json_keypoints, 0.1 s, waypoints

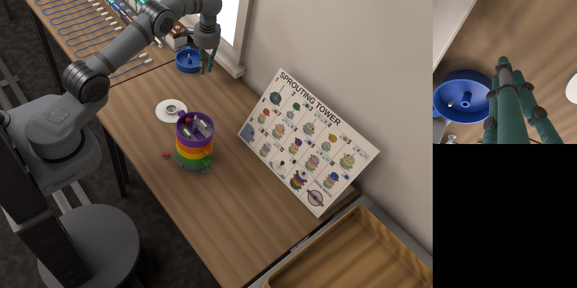R 704 139 63, 0 0 -100, -15 -99 0, 21. Base. Camera -23 -750 1092, 41 44 -80, 79 -61 8
{"arm": {"points": [703.5, 138.9, 183.3, 707.1, 159.7, 63.3, 700.8, 118.9, 63.2]}, "base": [0.0, 0.0, 0.000]}

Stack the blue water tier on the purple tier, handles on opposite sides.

{"arm": {"points": [702.8, 137.4, 183.4, 706.7, 158.2, 63.5, 700.1, 117.3, 63.4]}, "base": [-0.3, 54.6, 0.000]}
